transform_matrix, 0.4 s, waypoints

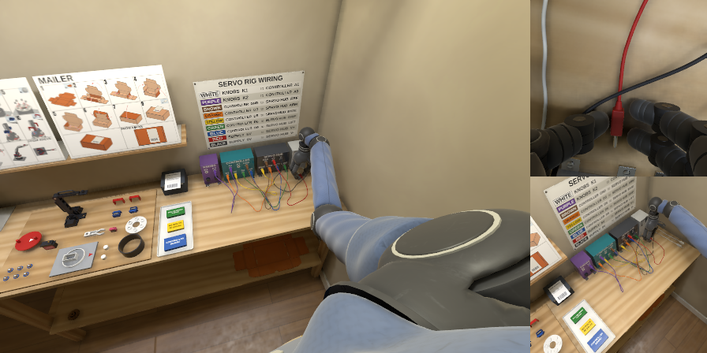R 792 -733 22, 0 0 -100, 21 98 0, 18, tips 0 -21 176, 15 20 178, -15 20 178. Base. Head -34 45. Camera 124 -53 944, 59 -39 -71, -55 -83 0
matrix: -0.977 0.211 0.002 0.792 0.211 0.977 0.001 -0.733 -0.002 0.001 -1.000 0.022; gripper: 0.018; thumb: 0.000 -0.021 0.176; index: 0.015 0.020 0.178; middle: -0.015 0.020 0.178
base: 0.000 0.000 0.000
head: -0.586 0.784

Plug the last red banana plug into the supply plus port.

matrix: -0.979 0.203 0.001 0.792 0.203 0.979 0.001 -0.733 -0.001 0.002 -1.000 0.018; gripper: 0.008; thumb: 0.000 -0.016 0.177; index: 0.015 0.013 0.178; middle: -0.015 0.014 0.178
head: -0.584 0.784
